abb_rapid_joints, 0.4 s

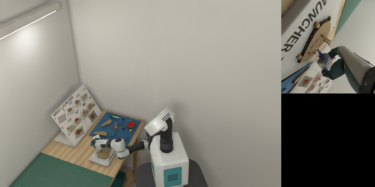R joints -20 38 123 -33 -57 -16, 398 -468 68, 29 -93 -23, 92 34 -20, 39, tips 16 18 124, 24 72 125, 6 72 126, -10 43 56, -22 42 51. Torso joints 275. Base. Camera 303 868 1450, -13 -79 -59, -99 16 1
MoveAbsJ [-19.8,38.1,123.3,-33.3,-56.9,-16.0], vmax, fine, tool0;
g_MoveTo 39.5;
Set_thumb [15.6,17.8,124.2];
Set_index [24.0,72.4,125.2];
Set_middle [6.4,72.2,125.6];
Set_ring [-10.0,42.9,55.8];
Set_little [-21.9,41.7,50.8];
Set_torso [274.7];
Set_base [0.0,0.0,0.0];

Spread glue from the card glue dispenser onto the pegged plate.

MoveAbsJ [-16.8,32.8,123.5,-33.4,-56.7,-22.1], vmax, fine, tool0;
g_MoveTo 24.8;
Set_thumb [16.0,29.7,122.5];
Set_index [23.4,67.0,124.2];
Set_middle [6.0,64.6,123.6];
Set_ring [-10.1,43.2,55.7];
Set_little [-21.3,41.2,51.2];
Set_base [0.1,0.0,0.0];
